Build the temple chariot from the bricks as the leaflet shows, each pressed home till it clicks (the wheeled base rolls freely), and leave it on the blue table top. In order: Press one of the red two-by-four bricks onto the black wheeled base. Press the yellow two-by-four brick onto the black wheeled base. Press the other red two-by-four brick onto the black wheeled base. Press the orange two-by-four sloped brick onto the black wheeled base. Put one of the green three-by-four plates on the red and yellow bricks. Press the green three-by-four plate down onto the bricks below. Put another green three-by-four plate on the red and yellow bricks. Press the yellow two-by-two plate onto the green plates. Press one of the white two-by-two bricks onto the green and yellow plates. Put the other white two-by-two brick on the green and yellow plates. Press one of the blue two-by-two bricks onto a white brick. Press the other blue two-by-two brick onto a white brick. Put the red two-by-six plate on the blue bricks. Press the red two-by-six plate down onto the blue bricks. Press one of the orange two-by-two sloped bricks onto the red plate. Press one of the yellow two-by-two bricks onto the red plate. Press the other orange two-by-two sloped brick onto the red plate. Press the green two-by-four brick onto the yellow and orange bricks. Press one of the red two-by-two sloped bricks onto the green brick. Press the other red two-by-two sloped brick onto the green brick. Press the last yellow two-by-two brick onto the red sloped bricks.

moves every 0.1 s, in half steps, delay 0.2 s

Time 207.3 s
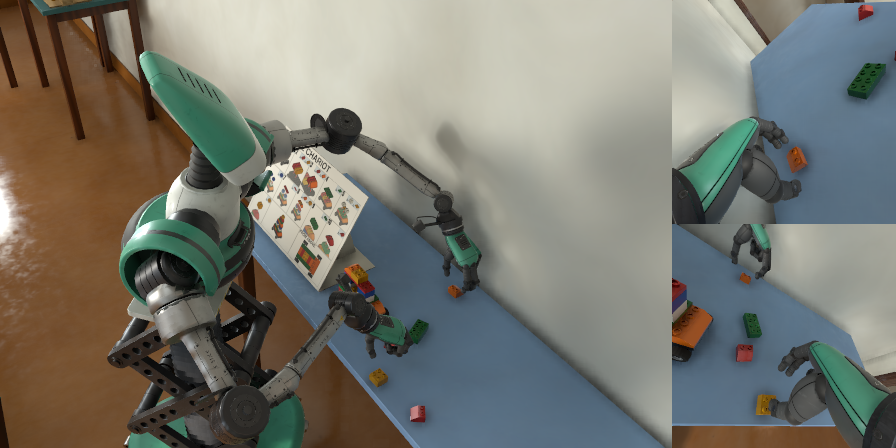C539 R536801506500600500597500525043t515517624i523576626m506576625r490540566l479539559e462760431 L589811577500600500442500581057t515489624i523417625m506417625r490460566l478461560e508728629

hold
R499500497 L501498498
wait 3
L501516494500502500500t500494500i500505500m500505500
L501530487500504500500
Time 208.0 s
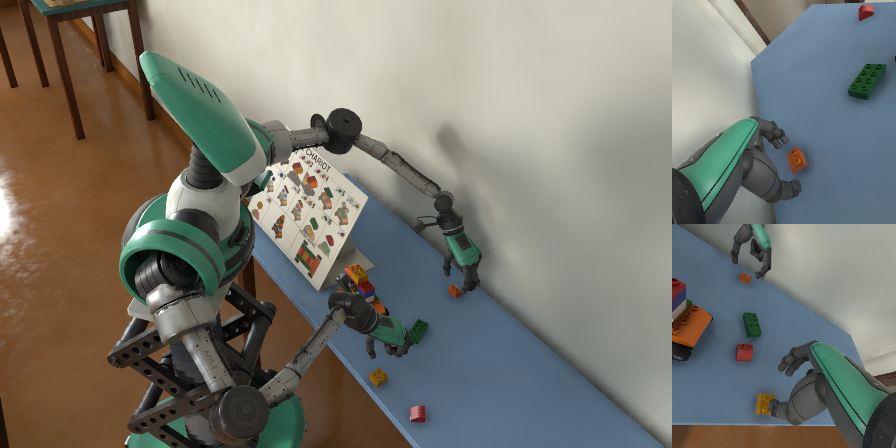C539 R536801506500600500597500525043t515517624i523576626m506576625r490540566l479539559e462760431 L589811576500600500442500581057t515489624i523417625m506417625r490460566l478461560e508728629

L501538489t500494500i500505500m500505500
L502532496t500496500i500505500m500505500
L500518500t500496500i500505500m500505500
Lm500505500
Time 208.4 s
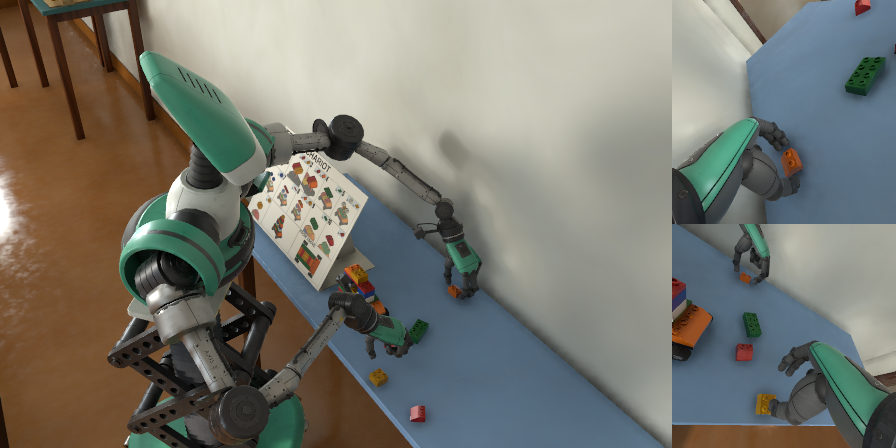C539 R536801506500600500597500525043t515517624i523576626m506576625r490540566l479539559e462760431 L590817574500600500443500582045t515483624i523423625m506423625r490460566l478461560e509733626

L499502502t500496500i500504500m500505500
Lt500496500i500504500m500505500
Lt500496500i500504500m500505500
Lt500495500i500504500m500505500
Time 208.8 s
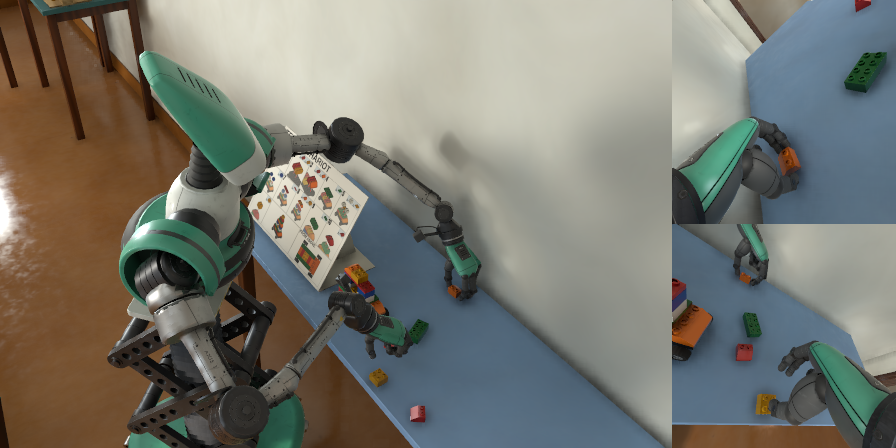C539 R536801506500600500597500525043t515517624i523576626m506576625r490540566l479539559e462760431 L590818574500600500443500582035t515479624i523428625m506429625r490460566l478461560e509733626

Lt500495500i500504500m500505500
Lt500495500i500504500m500505500
Lt500500499i500504501m501500500
Lt500495499i500501500m500502499
